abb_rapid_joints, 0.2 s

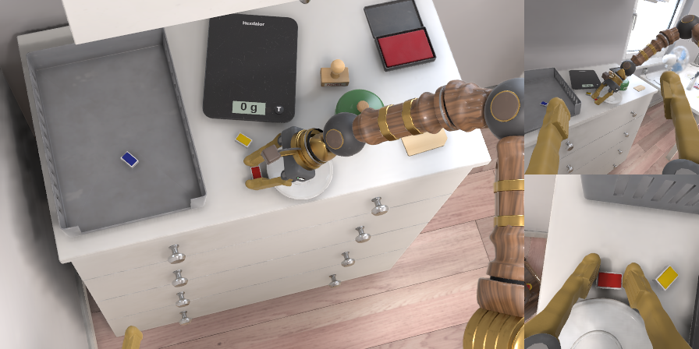R joints 127 58 16 104 -22 -7 117, 515 -343 22, 53 41 -75, 62 -79 0, 27. L joints 151 24 17 123 -95 55 -126, 423 27 322, 17 -98 -7, -89 -19 42, 100. Torso joints 485. Camera 278 142 1479, 14 -31 -94, -83 -55 6
T_ROB_R: MoveAbsJ [126.8,58.1,15.7,104.2,-22.1,-7.0,117.0], vmax, fine, tool0;
T_ROB_R: g_MoveTo 26.7;
T_ROB_L: MoveAbsJ [150.9,23.7,17.2,123.4,-94.6,54.8,-125.9], vmax, fine, tool0;
T_ROB_L: g_MoveTo 100.0;
Set_torso [484.7];

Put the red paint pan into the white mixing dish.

T_ROB_R: MoveAbsJ [138.9,54.3,5.0,110.5,-18.5,-2.6,122.4], vmax, fine, tool0;
T_ROB_R: g_MoveTo 20.9;
T_ROB_L: MoveAbsJ [150.9,23.7,17.1,123.4,-94.7,54.8,-125.9], vmax, fine, tool0;
